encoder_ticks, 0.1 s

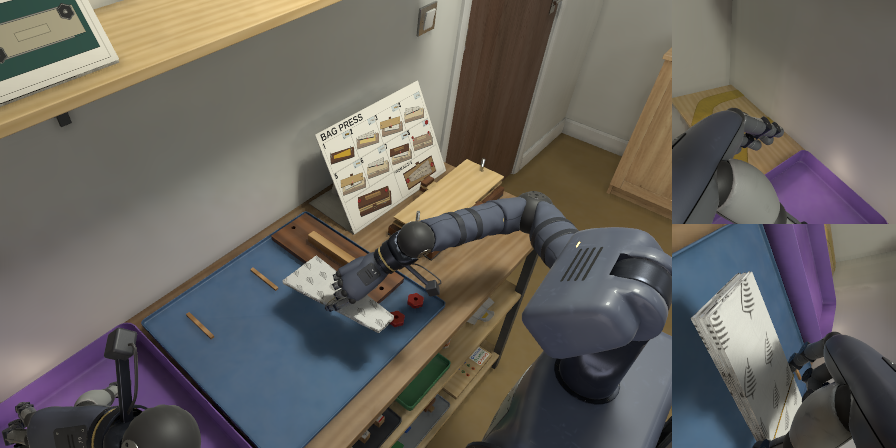R joints 69 49 -71 120 60 -53 -25, 530 -84 126, 58 -4 -81, 7 100 0, 50, tips 16 2 125, 16 90 126, 6 45 63, -10 41 56, -22 41 51. L joints 92 82 -52 111 62 -82 100, 535 447 421, 69 -33 -65, -48 -87 -7, 96, tips 15 12 123, 21 -106 124, 4 -106 125, -13 -107 122, -28 -104 102. Torso joints 624. Camera 66 488 1029, 47 -56 -68, -77 -64 -1
2834,2600,1239,3413,2735,1445,1769,50,16,2,125,16,90,126,6,45,63,-10,41,56,-22,41,51,3099,2982,1453,3313,2759,1120,3181,96,15,12,123,21,-106,124,4,-106,125,-13,-107,122,-28,-104,102,624

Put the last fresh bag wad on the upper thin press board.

2831,2606,1241,3418,2730,1447,1774,35,16,17,125,16,76,126,6,45,63,-10,43,55,-21,42,51,3099,2982,1453,3314,2759,1120,3181,96,15,12,123,21,-106,124,4,-106,125,-13,-107,122,-28,-104,102,624
